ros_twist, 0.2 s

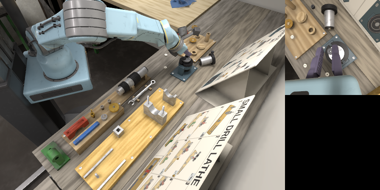R 637 -172 110, 72 3 -70, 4 -100 0, 21. Base. Camera 254 -739 636, 17 60 -78, 95 -30 -2

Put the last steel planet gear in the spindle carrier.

twist: {linear: {x: 0.107, y: 0.051, z: 0.038}, angular: {x: 0.02, y: 0.03, z: -0.04}}
gripper: {position: 0.021}
cmd_vel: {linear: {x: 0.000, y: 0.000}, angular: {z: 0.00}}
